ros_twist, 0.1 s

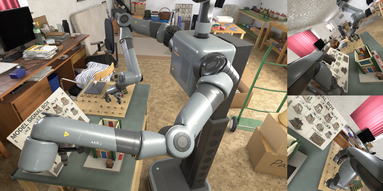R 449 -194 194, -10 -15 -98, 83 -56 0, 58, tips 16 9 124, 27 84 125, 6 84 124, -13 40 66. L 656 224 324, 3 -27 -96, -13 95 -27, 96, tips 17 13 122, 29 -106 123, 6 -107 125, -18 -107 121. Base. Camera 475 682 829, -20 -80 -57, -97 23 1

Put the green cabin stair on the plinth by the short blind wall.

right_twist: {linear: {x: -0.052, y: -0.229, z: -0.032}, angular: {x: 0.15, y: -0.14, z: -0.37}}
right_gripper: {position: 0.058}
right_thumb: {thumb_x: 0.000, thumb_y: 0.000, thumb_z: 0.000}
right_index: {index_x: 0.000, index_y: 0.000, index_z: 0.000}
right_middle: {middle_x: 0.000, middle_y: 0.000, middle_z: 0.000}
right_ring: {ring_x: 0.000, ring_y: 0.000, ring_z: 0.000}
left_twist: {linear: {x: 0.000, y: 0.000, z: 0.000}, angular: {x: 0.00, y: 0.00, z: 0.00}}
left_gripper: {position: 0.096}
left_thumb: {thumb_x: 0.000, thumb_y: 0.000, thumb_z: 0.000}
left_index: {index_x: 0.000, index_y: 0.000, index_z: 0.000}
left_middle: {middle_x: 0.000, middle_y: 0.000, middle_z: 0.000}
left_ring: {ring_x: 0.000, ring_y: 0.000, ring_z: 0.000}
cmd_vel: {linear: {x: 0.000, y: 0.000}, angular: {z: 0.00}}
